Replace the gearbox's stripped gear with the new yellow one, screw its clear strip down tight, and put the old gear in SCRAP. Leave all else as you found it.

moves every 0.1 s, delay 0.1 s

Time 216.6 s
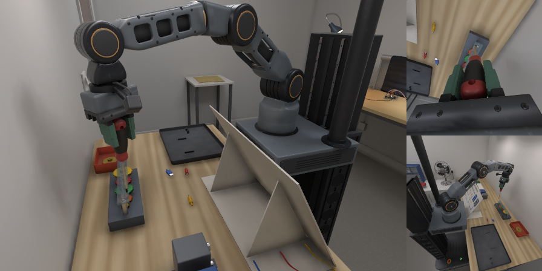C525 R454556368504600502455504411032e518502419

R494500506500449496500
R493500506500448496500
R493500507499448497500
R493500507499448497500
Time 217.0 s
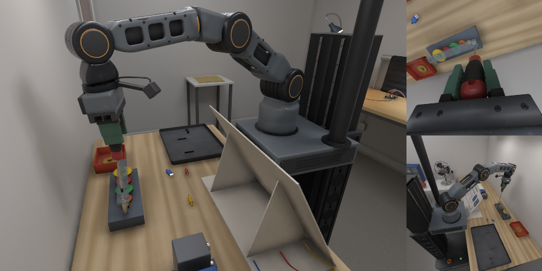C525 R452556370507600506522505403032e516506418

R493500507500450497500
R493500506501453497500
R494500506500458497500
R496500504500469498500
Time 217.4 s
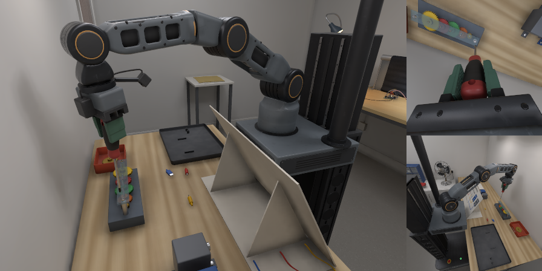C525 R448556373505599511586502449032e514508418

R498499502500481499500
R499499501500491499500
hold
R500500500
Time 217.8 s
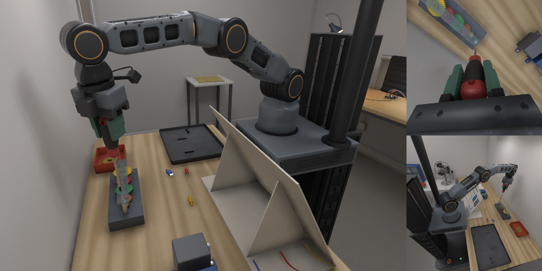C525 R448556374504599512594500465032e514509418

hold
hold
hold
R501504501500503500500
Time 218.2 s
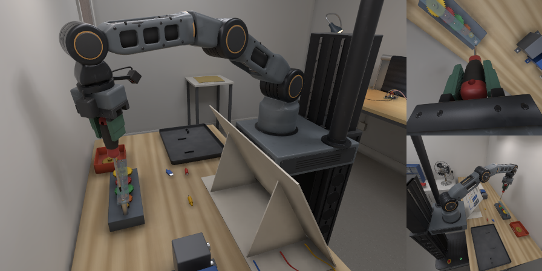C525 R448556374504599512593500465032e514509418

R502510503500509500500
R502514503500514500500
R501514501499515500500
R501511500499515501500
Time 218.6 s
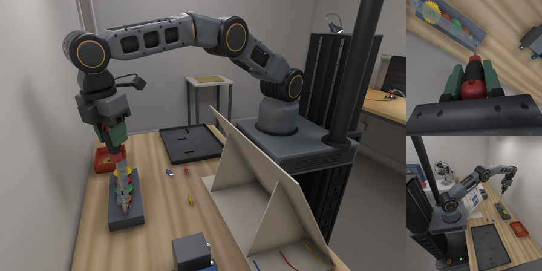C525 R448560374506599511587500451032e514508418

R501507500499515501500
R500506500500515500500
R499507499500515499500
R500507499500516500500
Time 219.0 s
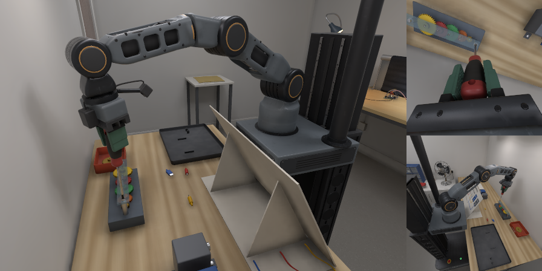C525 R449562374508599508571500430032e513508419

R500507499500517500500
R500505499500518500500
R500506499500519500500
R500506499500519500500
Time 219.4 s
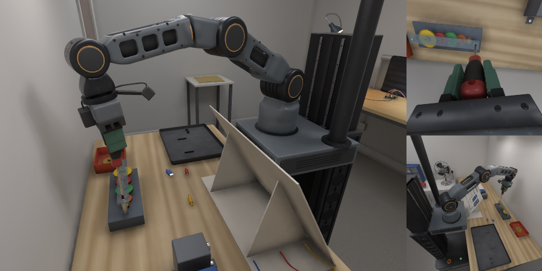C525 R449563374509599505550500413032e513508419

R500506499500519500500
R499506499501519499500
R499506499501519500500
R500506499500519500500
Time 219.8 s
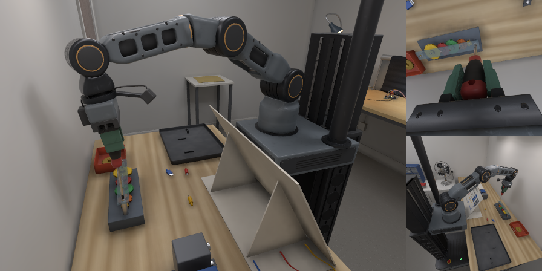C525 R449563374511599503527500404032e513508420

R500506499500520500500
R499506499501520500500
R499506499501520500500
R499506499500520500500
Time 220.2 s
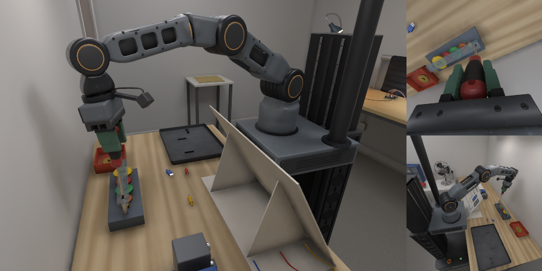C525 R449563373511599500498500400032e513507420

R499506499500520500500
R499506499501517500500
R499506499501512500500
R499506500500509500500
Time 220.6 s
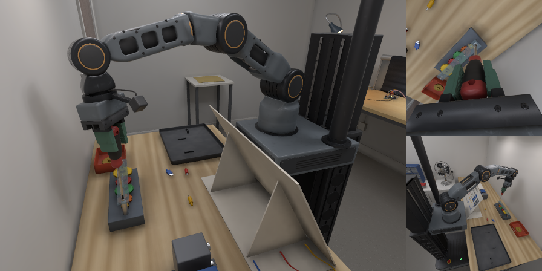C525 R449563373511599497471500404032e513506421

R499506500500507500500
R499506500500507500500
R499506500501508500500
R499506500501508500500
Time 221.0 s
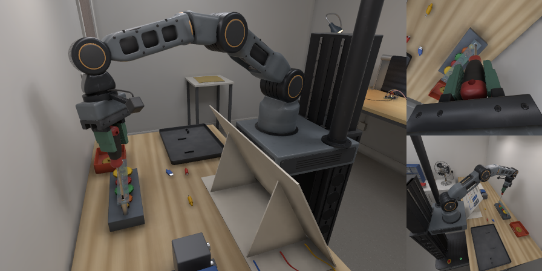C525 R449563373510599496463500407032e513506421

R499506500500508500500
R499506500500508500500
R499506500501507500500
R499506499501507500500
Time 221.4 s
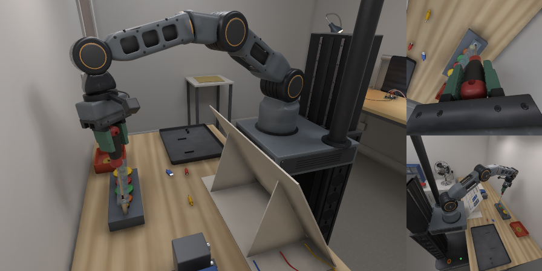C525 R449563372510599494454499411032e514505421

R499506500501508500500
R499506500500508500500
R499506500500508500500
R499506500500508500500
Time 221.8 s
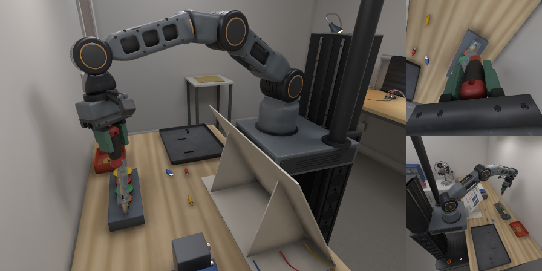C525 R449563372509599494446500416032e514505422

R499506500501508500500
R499506500501508499500
R499506500500508499500
R499506500500508500500
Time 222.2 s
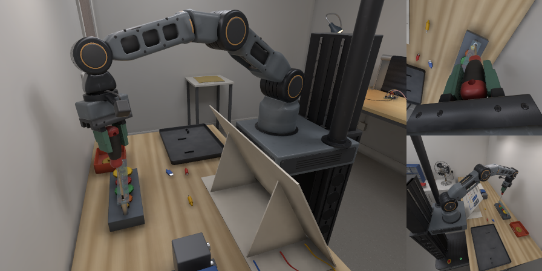C525 R449563372509599493438500421032e514505422

R499507500501508500500
R499506500501508500500
R499507500500508500500
R499506500500508500500
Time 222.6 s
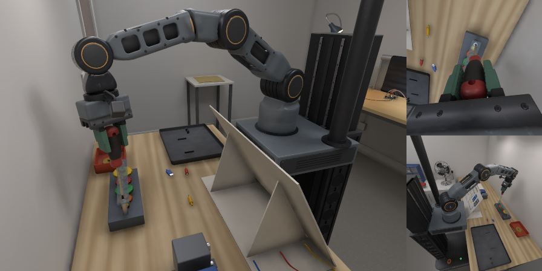C525 R449563372508599492430500428032e514504422

R499500500500500500500
hold
hold
R500500500
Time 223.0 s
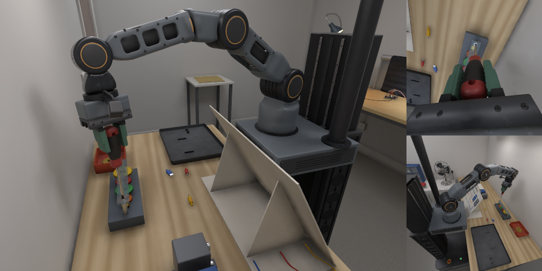C525 R449563372508599492430500428032e514504422

hold
hold
R500497500
R500492500
R498484506500494500500
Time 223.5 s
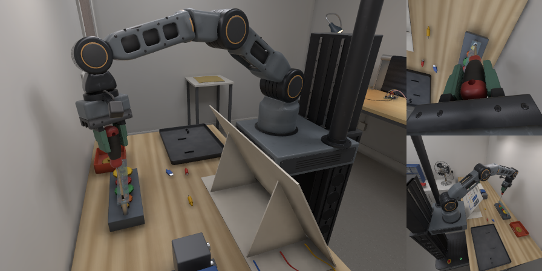C525 R449562372508599492430500428032e514504422

R495480516500484500500
R490485530500472500500
R486494543500460500500
R484499550500454500500
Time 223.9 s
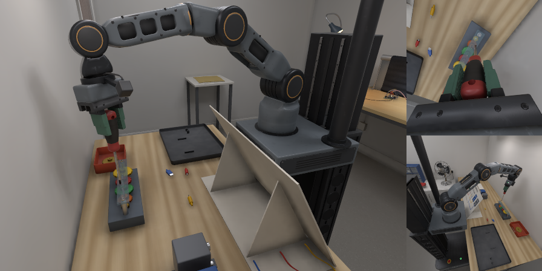C525 R445555382510599495457500410032e514502425

R485500550500452500500
R485500550500451500500
R484501550500452500500
R484501546500456500500
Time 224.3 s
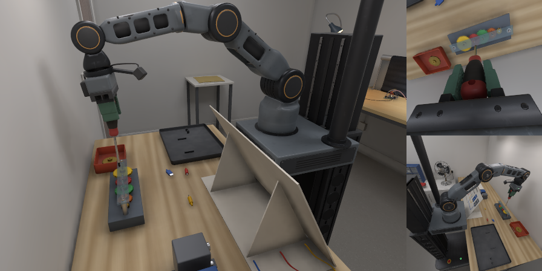C525 R439555404511599503528499404032e511500433

R486500540501461500500
R490500529501470500500
R494500519500480500500
R497500510500490501500
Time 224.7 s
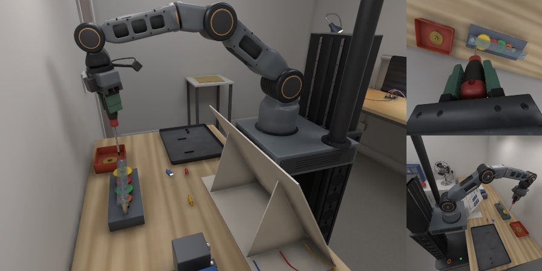C525 R433556420508599508574500433032e509499440

hold
R500500500
R500500500
hold
R501503501500504500500
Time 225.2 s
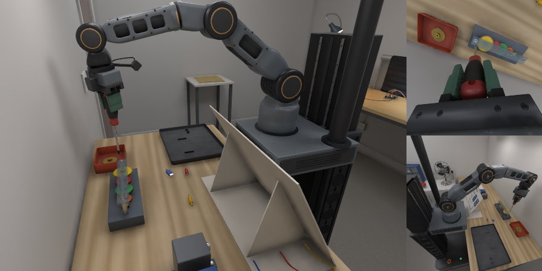C525 R433556421507599509576501435032e510499441

R502510501500509500500
R502514501500513499500
R502513501500514499500
R501511500500514500500
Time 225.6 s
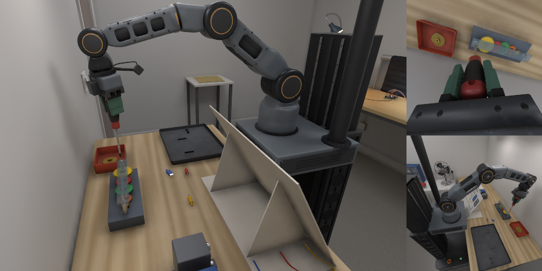C525 R433560422509599508566500425032e509499441

R501508500500514500500
R500506500500514500500
R500507499500514500500
R500507499500515499500
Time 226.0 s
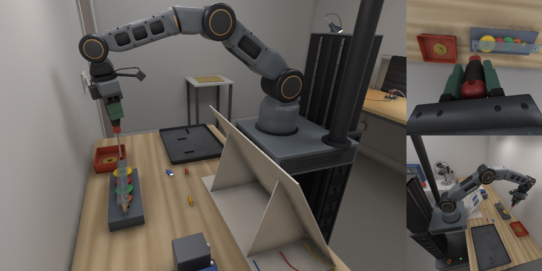C525 R434562422510599505548500412032e509500441

R500507499500517499500
R500506499500519500500
R500505499500519500500
R500506499500519499500
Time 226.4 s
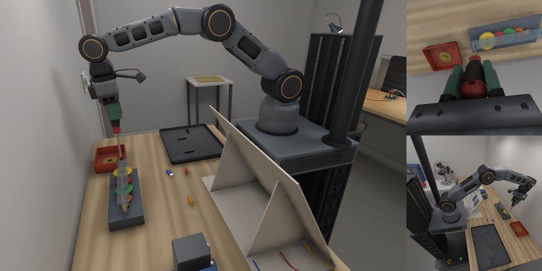C525 R434563421511599503527500404032e508500441

R500506499500519499500
R500506499500520500500
R500506499500520500500
R499506499500520499500
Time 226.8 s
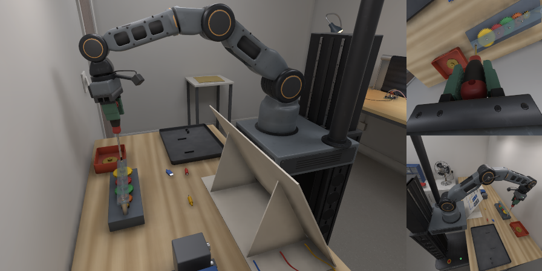C525 R434563421511599500498500400032e508500442

R499506499501520499500
R500506499501516500500
R500506499500511500500
R500506500500509500500
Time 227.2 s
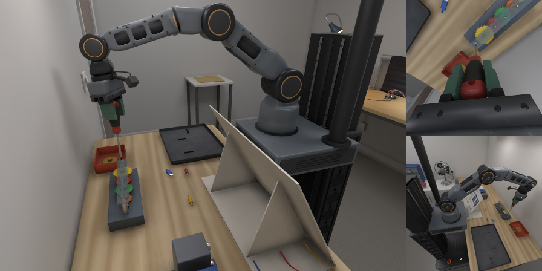C525 R434563420511599497471500404032e509499443

R499506500500508499500
R499506500500508499500
R500505499500507500500
R500506499500507500500
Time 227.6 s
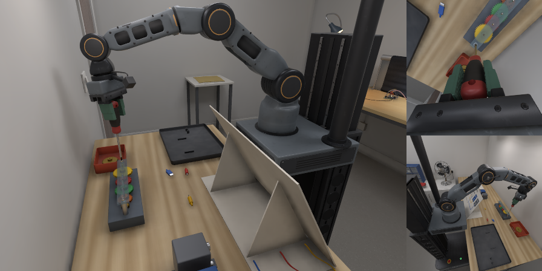C525 R434563420511599495461500408032e509499443

R500506500500508500500
R499506500500508499500
R499506500500508499500
R500505500500508500500
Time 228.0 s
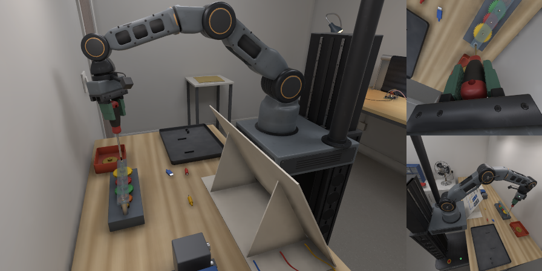C525 R434563420510599494453500412032e509499443

R500506500500508500500
R499506500500508499500
R499506500500508499500
R500506499500508500500
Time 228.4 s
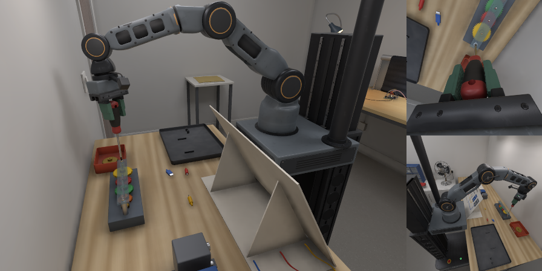C525 R433563420509599493445500417032e509499443

R500506499501508500500
R499506500500507499500
R499506500500508499500
R500506500500508500500
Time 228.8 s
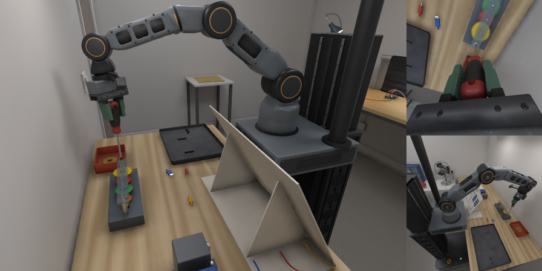C525 R433563420509599492437500423032e509499443

R500506500500508500500
R499506500500508499500
R499506500500508499500
R500506500500509500500
